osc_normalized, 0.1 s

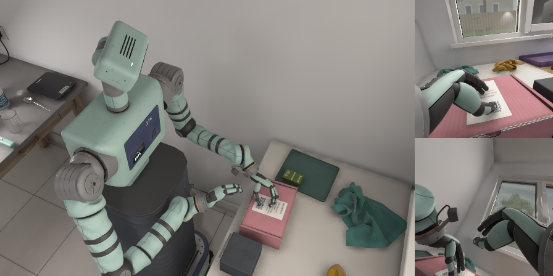R 373 78 186, 62 69 -36, 47 4 88, 14, tips 13 26 104, 18 52 106, 3 53 106. L 465 129 87, 29 -62 -73, -96 -22 -19, 29, tips 15 -19 104, 18 -61 105, 4 -62 105. Base. Camera 614 -583 1251, -31 59 -75, 90 44 -3

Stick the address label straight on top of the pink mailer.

[0.001, -0.007, 0.012, 0.000, 0.000, 0.000, 0.66, 0.000, 0.000, 0.000, 0.000, 0.000, 0.000, 0.000, 0.000, 0.000, -0.004, -0.004, -0.002, 0.000, 0.000, 0.000, 0.24, 0.000, 0.000, 0.000, 0.000, 0.000, 0.000, 0.000, 0.000, 0.000, 0.000, 0.000, 0.000]
